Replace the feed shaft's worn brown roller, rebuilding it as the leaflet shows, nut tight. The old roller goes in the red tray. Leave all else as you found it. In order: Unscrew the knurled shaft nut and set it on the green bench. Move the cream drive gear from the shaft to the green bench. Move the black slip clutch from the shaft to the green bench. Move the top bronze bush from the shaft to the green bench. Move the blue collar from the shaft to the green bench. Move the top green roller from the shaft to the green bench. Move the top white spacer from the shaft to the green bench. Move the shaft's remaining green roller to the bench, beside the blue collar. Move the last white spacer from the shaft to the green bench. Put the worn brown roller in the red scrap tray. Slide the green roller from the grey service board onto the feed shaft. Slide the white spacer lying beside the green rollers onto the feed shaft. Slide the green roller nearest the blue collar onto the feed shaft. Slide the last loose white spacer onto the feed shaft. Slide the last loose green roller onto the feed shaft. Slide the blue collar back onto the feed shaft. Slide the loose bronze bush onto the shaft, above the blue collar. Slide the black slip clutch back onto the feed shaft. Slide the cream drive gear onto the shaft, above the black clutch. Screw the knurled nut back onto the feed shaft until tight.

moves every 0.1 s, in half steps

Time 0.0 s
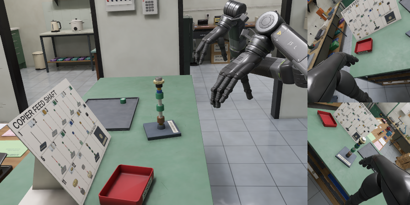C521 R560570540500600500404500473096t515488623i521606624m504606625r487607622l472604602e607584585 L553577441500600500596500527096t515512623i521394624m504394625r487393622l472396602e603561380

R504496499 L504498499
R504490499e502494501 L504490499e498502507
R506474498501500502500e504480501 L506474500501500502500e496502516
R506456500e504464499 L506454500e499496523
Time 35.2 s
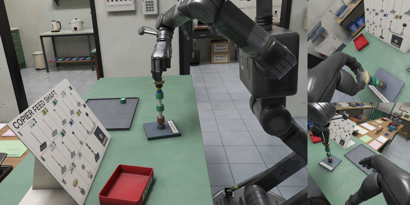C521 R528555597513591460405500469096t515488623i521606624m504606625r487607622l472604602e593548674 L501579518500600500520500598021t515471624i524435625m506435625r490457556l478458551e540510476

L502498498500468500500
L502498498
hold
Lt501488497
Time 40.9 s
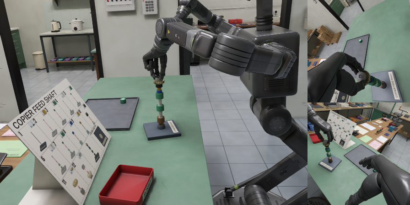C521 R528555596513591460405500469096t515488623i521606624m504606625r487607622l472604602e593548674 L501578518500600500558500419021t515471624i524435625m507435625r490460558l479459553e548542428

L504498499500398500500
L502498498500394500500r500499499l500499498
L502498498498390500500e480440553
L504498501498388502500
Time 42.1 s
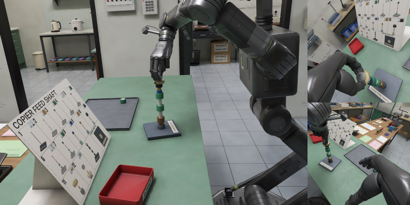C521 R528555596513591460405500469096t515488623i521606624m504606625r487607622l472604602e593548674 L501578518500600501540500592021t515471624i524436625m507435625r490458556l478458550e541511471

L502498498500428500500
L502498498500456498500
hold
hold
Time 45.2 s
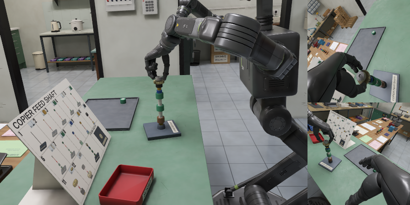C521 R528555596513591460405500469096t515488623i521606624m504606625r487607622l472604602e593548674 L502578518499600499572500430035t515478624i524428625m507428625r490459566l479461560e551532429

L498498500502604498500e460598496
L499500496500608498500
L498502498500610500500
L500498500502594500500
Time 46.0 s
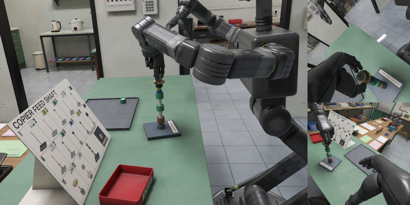C521 R528555596513591460405500469096t515488623i521606624m504606625r487607622l472604602e593548674 L501578518500600500476501403035t515478624i524428625m507428625r490459566l479461560e538549436

Li500502500m500502500
Lt500496501i500505500m500505500
Li500505500m500505500
Lt500496500i500505500m500505500
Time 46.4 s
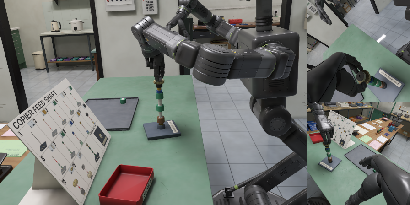C521 R528555596513591460405500469096t515488623i521606624m504606625r487607622l472604602e593548674 L501578518500600501476501403028t515475625i524432625m507432625r490459566l479461560e538549436

Lt500494500i500505500m500505500
Lt500496499i499502499m500502499
Lt501493498i499503499m500503498r500500498l500500498
Lt501488496i499505498m499505497r500500497l501500497
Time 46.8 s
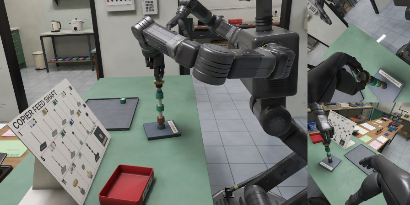C521 R528555596513591460405500469096t515488623i521606624m504606625r487607622l472604602e593548674 L501578518500600500476501403022t515472624i524434625m507434625r490459565l478461559e538549437

L502498498500498500500t501487496i499506498m499506497
L502498498500484500500i499507498m500507498r500500497l501499497
L502498498500466502500r500500497
L502496498500436502500l501499498e531480463
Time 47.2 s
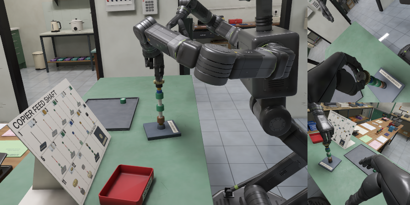C521 R528555596513591460405500469096t515488623i521606624m504606625r487607622l472604602e593548674 L501578518500600500486500401020t515470624i524435625m506435625r490459561l479460555e539549435

L502498498500410500500r500500497l500500498
L504498499500396500500
L504498499500396500500r500499497l500500498
L502498498500396500500e524454492
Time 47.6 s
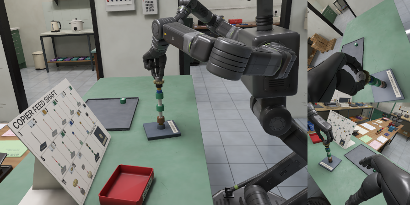C521 R528555596513591460405500469096t515488623i521606624m504606625r487607622l472604602e593548674 L501578518500600499546500411020t514470624i524435625m507435625r490459558l479460553e547544428

L502498500502396500500
L502498500500396500500r500499499l500499499
L502498500500392500500
L502498500500388500500e473438566
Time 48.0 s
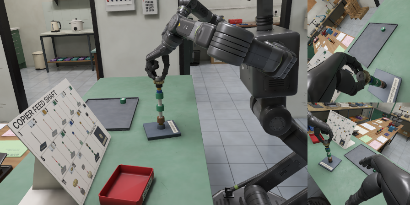C521 R528555596513591460405500469096t515488623i521606624m504606625r487607622l472604602e593548674 L501578518500600500588500453020t515470624i524435625m507435625r490458557l479459552e547534432

L502498500500388500500r499499499l500499499
L502498500500388500500
L500498500500386500500e466448603
L500498500500386500500e473448609
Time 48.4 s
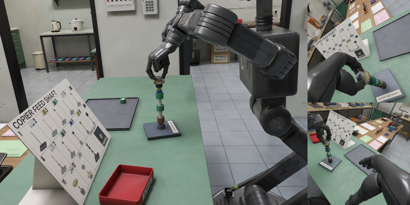C521 R528555596513591460405500469096t515488623i521606624m504606625r487607622l472604602e593548674 L501578518500600501597500525020t515470624i524435625m507435625r490457556l478458551e540524448

L502498500498386500500e492432615
L502498500498388498500e508428618
L500498498500388500500e516438611
L500496498500398500500e513460594
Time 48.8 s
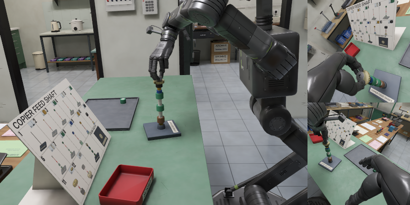C521 R528555596513591460405500469096t515488623i521606624m504606625r487607622l472604602e593548674 L501578518500600500554500584020t514470624i524435625m507435625r490457556l478458551e541511470

L500496498500420500500
L500498498500448500500
L502498498502474500500
hold
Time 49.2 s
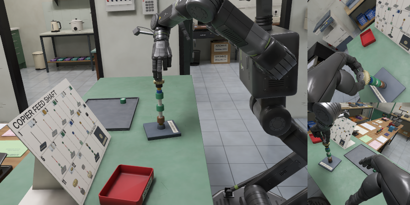C521 R528555596513591460405500469096t515488623i521606624m504606625r487607622l472604602e593548674 L501578518500600500508500600020t514470624i524435625m507435625r490457556l478458551e540510479

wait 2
Lt502493499i499503500m500504499
Lt500499500i500501500m500501500
Lt500501500i500499500m500499500
Lt500502500i500499500m500499500
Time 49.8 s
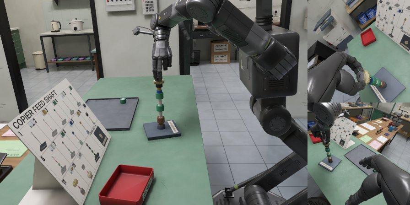C521 R528555596513591460405500469096t515488623i521606624m504606625r487607622l472604602e593548674 L501578518500600500506500600023t514472624i524434625m507434626r490457556l478458551e540510479

Lt500502500i500498500m500498500
Lt500503500i500498500m500498500
Lt500504500i500496500m500496500
hold
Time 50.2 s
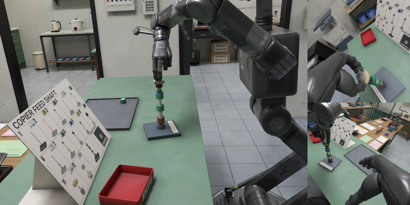C521 R528555596513591460405500469096t515488623i521606624m504606625r487607622l472604602e593548674 L501578519500600500506500600029t514475624i524431625m507431626r490457556l478458551e540510479

Lr500502502l500501501
Lt501502500r500502506l501502505
L501498496500508500500r500500505l500501504
L503498496500526500500r500500503l501502504e508490491
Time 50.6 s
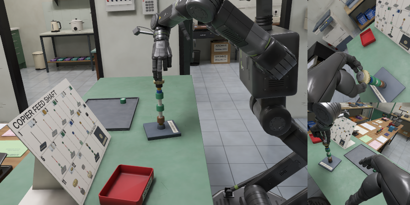C521 R528555596513591460405500469096t515488623i521606624m504606625r487607622l472604602e593548674 L501578519500600500508500600033t515477624i524429625m507429626r490459561l478460555e540510478

L503498496500552500500r500500502l501502503
L503498496500580500500i499499500r500500502l501501503
L503498496500600500500r500500502
L503496496500610502500r500500502e525500413
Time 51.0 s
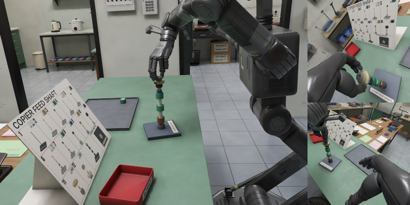C521 R528555596513591460405500469096t515488623i521606624m504606625r487607622l472604602e593547674 L501578518500600500560500580034t515478624i523428625m507428626r490459563l479461558e543508470

L503498496502612502500r500500502l500500501
L505498497500612500500l500500501e526524395
L502498498500612500500r500500501
L502498498500612500500r500501501e526548393
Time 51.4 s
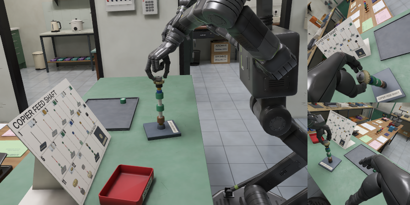C521 R528555596513591460405500469096t515488623i521606624m504606625r487607622l472604602e593548674 L502578518500600500596500527034t515478624i523428625m507428626r490459565l478461559e548512450

L501500496502610500500
L501498496502608500500
L501500496502606500500
L499498496502602500500e510562447
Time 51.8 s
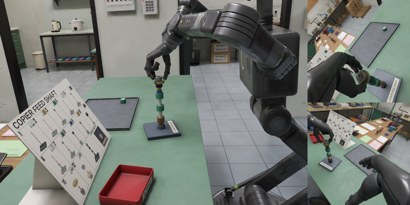C521 R528555596513591460405500469096t515488623i521606624m504606625r487607622l472604602e593548674 L502578518500600500586500448034t515478624i523428625m507428626r490460566l478461559e551525433

L498498498502598500500e495568464
L498498500500600500500e474588479
L498500498500604498500e456602496
L499502496500610498500
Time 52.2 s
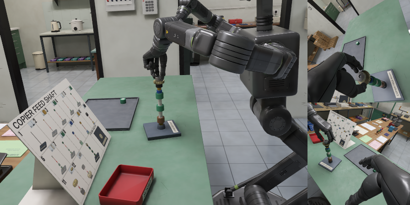C521 R528555596513591460405500469096t515488623i521606624m504606625r487607622l472604602e593548674 L501578518499600499543500410034t515478624i523428625m507428626r490460566l478461559e548540428

L498500498500608498500
L500498500502592500500
L502498500502570500500
L502498498500540500500
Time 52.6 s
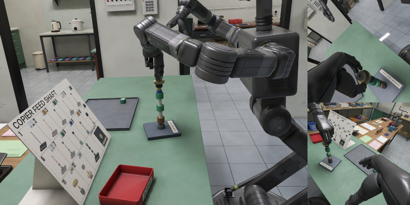C521 R528555596513591460405500469096t515488623i521606624m504606625r487607622l472604602e593548674 L501578518500600501480501402034t515478624i523428625m507428626r490460566l478461559e539548435

hold
L502498498
Lt500499501i500502500m500503500
Lt500496501i500505500m500506500
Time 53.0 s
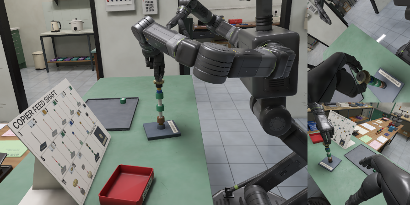C521 R528555596513591460405500469096t515488623i521606624m504606625r487607622l472604602e593548674 L501578518500600500476500403033t515477624i523429625m507430626r490460566l478461559e538548437

Lt500496500
Lt500494500i500505500m500506500
Lt500497500m499502499
Lt500496499i500502499m499503498
Lt501492498i500503499m499505498r500500497l501499498
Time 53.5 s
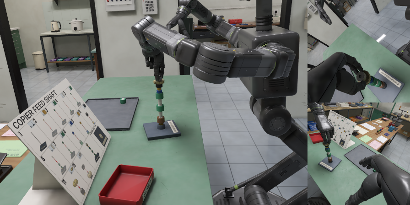C521 R528555596513591460405500469096t515488623i521606624m504606625r487607622l472604602e593548674 L501578518500600500476500403023t515472625i523434625m506434625r490460566l478461559e538548437

Lt501491497m500505498
L502498498500498500500t500491498i500505499m500506498r500500497l501499497
L502498498500484500500r500500497e510494488
L502498498500464500500i499505499l500500498
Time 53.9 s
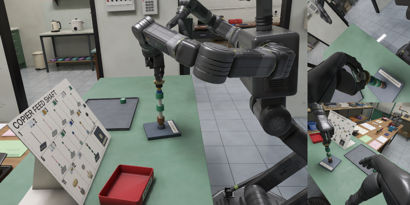C521 R528555596513591460405500469096t515488623i521606624m504606625r487607622l472604602e593548674 L501578518500600500477500403021t515471624i524434625m506435625r490460563l479460556e539548436

L503498496500432502500r500500497l500500498
L503498496500408502500t501492498l500500498e547472454
L504498499502396500500t502491498r500499497l500499498
L504498499502396500500t502489497i499506498m500507498l500499498
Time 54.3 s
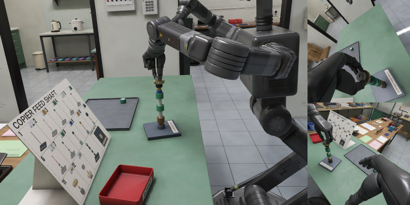C521 R528555596513591460405500469096t515488623i521606624m504606625r487607622l472604602e593548674 L501578518500600499524499403021t514470624i524435625m506435625r490460559l479460554e546543429

L502498498502398500500t502488497i499507498r500499498l500499498
L502498500500398500500r500499498l500499498e510448512
L502498500500394500500
L502498500500392500500r500499499
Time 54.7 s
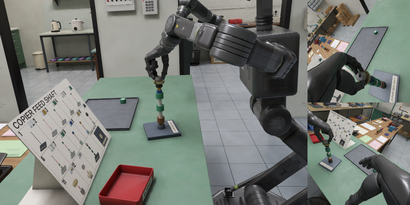C521 R528555596513591460405500469096t515488623i521606624m504606625r487607622l472604602e593548674 L501578518501600500585500448020t515470624i524435625m506435625r490458556l478458551e548534430

L502498500500390500500r500498499e475438568
L502498500498388500500
L502498500498386500500
L500498500498386500500e466450605
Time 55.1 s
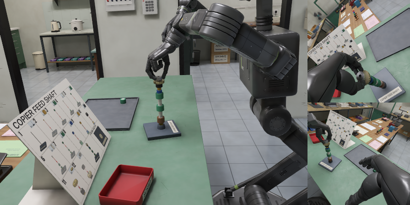C521 R528555596513591460405500469096t515488623i521606624m504606625r487607622l472604602e593548674 L501578518500600501598500518020t515470624i524435625m506435625r490457556l478458551e543524444

L500498500498386500500
L502498500498388500500e487446612
L502498500498386500500t503487496e501442614
L502498498498386500500e513440612
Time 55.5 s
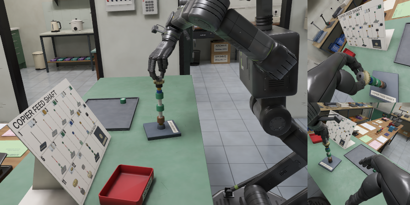C521 R528555596513591460405500469096t515488623i521606624m504606625r487607622l472604602e593548674 L501578518500600501567500574020t514471624i524436625m506435625r490457556l478458551e540514465

L500498498500398500500e507466591
L500496498500422500500
L500498498500452500500
L500498498500478498500
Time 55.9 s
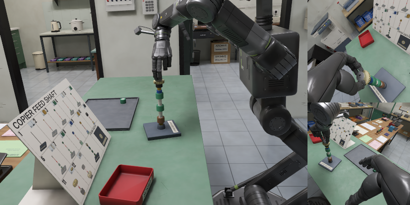C521 R528555596513591460405500469096t515488623i521606624m504606625r487607622l472604602e593548674 L501578518500600500509500600020t515470624i524435625m506435625r490457556l478458551e540510478

Lt502492498i499504499m500504499
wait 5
L500498498
hold
hold
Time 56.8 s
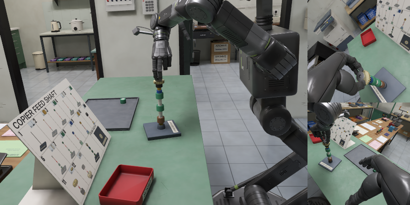C521 R528555596513591460405500469096t515488623i521606624m504606625r487607622l472604602e593548674 L501578518500600500507500600022t514471624i524434625m506434626r490457556l478458551e540510478

Lt501496499i499502499m500502499
Lt500499500i501500500m500501500
Lt500501500i500499500m500499500
Lt500502500i500498500m500498500
Lt500502500i500498500m500498500
Lt500503500i500497500m500497500
Lt501505500i500496500m500494500r500502504l500501503
Lm500496499
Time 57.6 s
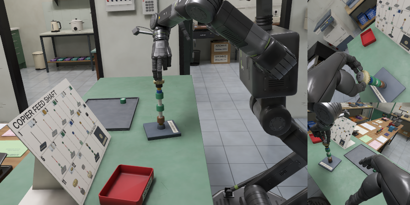C521 R528555596513591460405500469096t515488623i521606624m504606625r487607622l472604602e593548674 L501578518500600500507500600032t515476624i524430625m506429626r490458558l478459552e540510478

Lr500502507l501502506
Li500499500r500500504
L502498498500508500500r500500504l500500503
L502498498500526502500l500500502
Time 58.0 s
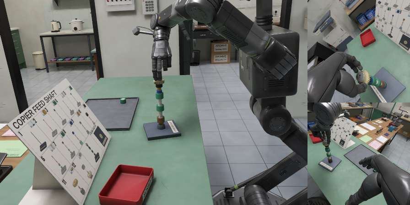C521 R528555596513591460405500469096t515488623i521606624m504606625r487607622l472604602e593548674 L501578519500600500508500600035t515478624i524429625m506428625r490459563l478461557e540510478

L503498496502554502500r500500502l500500502
L503498494502584500500e519488445
L503498494500604500500r500501501
L503498496500612500500r500501501
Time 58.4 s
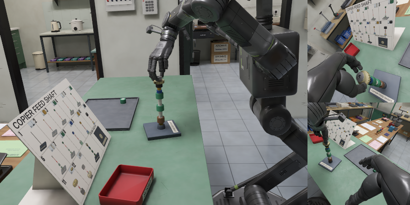C521 R528555596513591460405500469096t515488623i521606624m504606625r487607622l472604602e593547674 L501578518500600500562500579035t515478624i524428625m506428625r490459565l478461559e543509469

L503498496500610500500e524514405
L502498498500612500500
L502498498500612500500
L503498496502612500500e527552391
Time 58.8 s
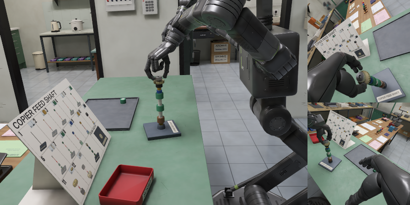C521 R528555596513591460405500469096t515488623i521606624m504606625r487607622l472604602e593548674 L501578518500600500597500525035t515478624i524428625m506428625r490460566l478461559e547514450

L501500494502610500500
L501498494502608500500
L501500496502604500500
L498498498502602500500e510560449
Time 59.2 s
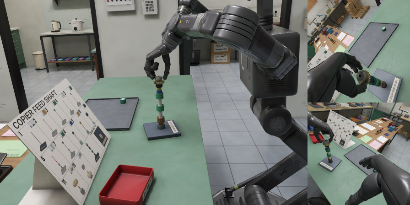C521 R528555596513591460405500469096t515488623i521606624m504606625r487607622l472604602e594548674 L501578518500600499589500454035t515478624i524428625m506428625r490460566l478461559e551526432

L498498498502600500500e494568466
L498498500500602500500e473588481
L498500498500604498500e455600500
L498500498500608498500
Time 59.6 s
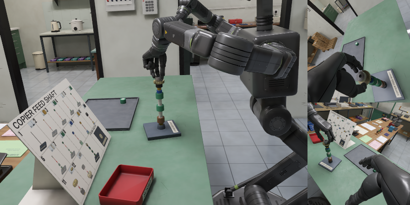C521 R528555596513591460405500469096t515488623i521606624m504606625r487607622l472604602e593548674 L501578518500600499533499406035t515478624i524428625m506428625r490460566l478461559e547541429

L498500498502606498500
L500498500502590500500
L502498500502566500500
L504498501500536500500
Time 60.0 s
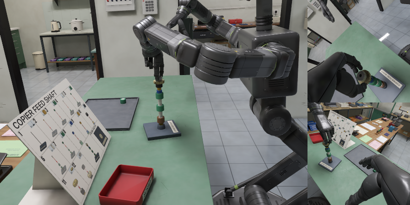C521 R528555596513591460405500469096t515488623i521606624m504606625r487607622l472604602e593548674 L501578518500600501479501402035t515478624i524428625m506428625r490460566l478461559e539549435

hold
hold
L500498498500500502500t500498500i500502500m500502500
Lt500496500i500504500m500504500
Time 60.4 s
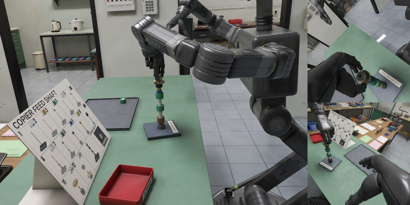C521 R528555596513591460405500469096t515488623i521606624m504606625r487607622l472604602e593548674 L501578518500600500476500403033t515477624i524429625m506429625r490460566l478461559e538549437

Lt500496500i500504500m500504500
L502498498t500496500i500504500m500504500
Lt500497500i500504500m500504500
Lt500497500i500504500m500504500
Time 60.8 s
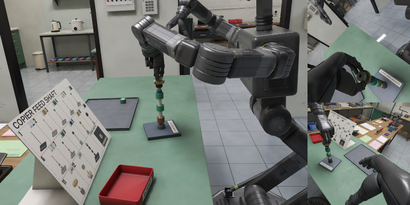C521 R528555596513591460405500469096t515488623i521606624m504606625r487607622l472604602e593548674 L501578518500600500476500403024t515473624i524434626m506434625r490460566l478461559e538549437

Lt500496500i500499500m500504500
Lt500497499i499502499m500501499
Lt501491497i499505498m500503498r500500498l501500498
Lr500500497
L502498498500496500500t500492498m500504499l501500497
L502498498500482500500i499505499r500500497
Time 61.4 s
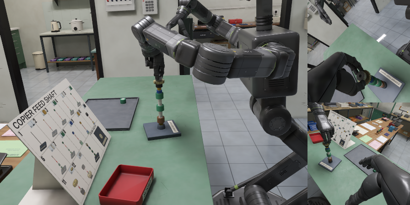C521 R528555596513591460405500469096t515488623i521606624m504606625r487607622l472604602e593548674 L501578518500600500476500403022t515471624i524434625m506434625r490460563l479461557e538549436

L502498498500460500500r500500497l500500498e521488475
L503498496500430500500l500500498
L503498496500406500500t502492498r500500497l500500498
L502498498500396500500i499506499m500504498l500499498e543462465
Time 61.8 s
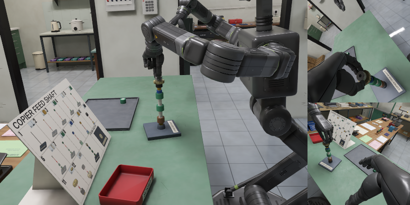C521 R528555596513591460405500469096t515488623i521606624m504606625r487607622l472604602e593548674 L501578518500600499518499402021t514471624i524434625m506435625r491460560l479460554e544546430

L502498498502396500500t502490498i499507499m500505498r500499497l500499498
L504498501502396500500t502488497i499507498m500506498l500499498
L504498501500398500500r499499498l500499498
L502498500500396500500r499499499
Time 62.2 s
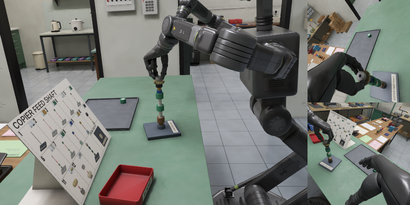C521 R528555596513591460405500469096t515488623i521606624m504606625r487607622l472604602e593548674 L501578518500600500576500435020t514470624i524435625m506435625r490459557l478459552e548538429

L502498500500392500500l500499499e482440552
L502498500500386500500
L500498502500386500500r500498499
L500498502500386500500e465442599
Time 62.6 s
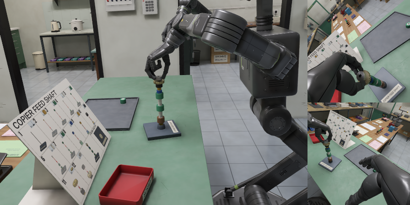C521 R528555596513591460405500469096t515488623i521606624m504606625r487607622l472604602e593548674 L501578518500600500600500501020t514471624i524435625m506435625r490458556l478458551e544527440

L500498502500386500500
L500498500498386500500e473454609
L500498500498388498500e493440613
L500498500500386498500t504488497e505436615
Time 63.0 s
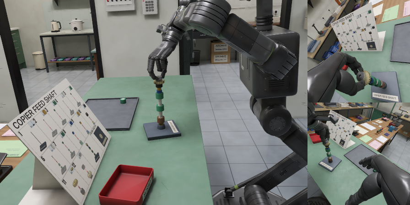C521 R528555596513591460405500469096t515488623i521606624m504606625r487607622l472604602e593548674 L501578518500600500572500569020t514471624i524435625m506435625r490457556l478458551e539517460

L498498500500388500500e510448608
L498498500500400500500
L498498500500424500500
L498498498502452498500e494502531
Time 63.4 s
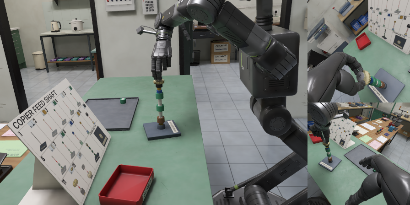C521 R528555597513591460405500469096t515488623i521606624m504606625r487607622l472604602e593548674 L501578518499600499521501598021t514471624i524435625m506435625r490457556l478458551e540511476

hold
L500498500
Lt505487496i499505499
hold
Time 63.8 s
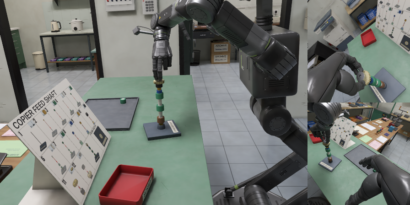C521 R528555596513591460405500469096t515488623i521606624m504606625r487607622l472604602e593548674 L501578518499600500506500600021t514471624i524435625m506435625r490457556l478458551e540511478

Lt504491498i499504500m500504499
Lt501497500i500501500m500501500
Lt500501500i500500499m500499500
Lt500501500i500499499m500499500
